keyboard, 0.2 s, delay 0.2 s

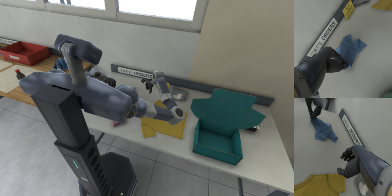R 44 770 970, 0 100 0, -36 0 93, 34, tips 15 22 124, 21 71 125, 4 72 125, -13 72 122, -28 74 109. L -279 851 1071, 1 100 -1, -76 0 -65, 0, tips 17 -42 126, 21 -50 126, 8 -50 126, -12 -47 122, -28 -49 110. Base. Camera 923, 2 66 75, 100 -4 0

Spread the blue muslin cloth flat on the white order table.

-
